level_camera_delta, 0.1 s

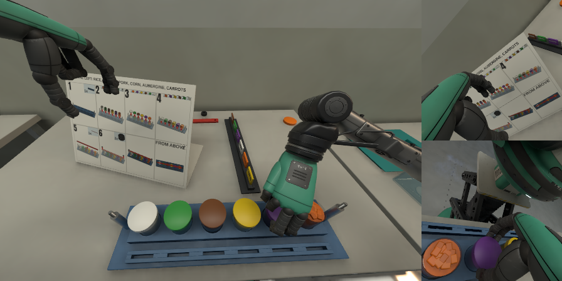R 155 323 112, 0 100 0, -47 -1 -88, 51, tips 15 9 124, 24 75 125, 6 76 125, -10 43 56, -22 41 51. L -214 123 239, -1 100 0, -23 0 -97, 70, tips 14 -4 124, 23 -89 125, 6 -89 125, -10 -40 66, -21 -39 60. Base. Head -2 34. Camera 412, 0 69 72, 100 -1 0

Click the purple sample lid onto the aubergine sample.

R500500500500500500501t500499500i500501500m500501500r500500500l501499501 L500500501500500500501t500501500i500500500m500500500r500500499l500500500 B500500500 E501499
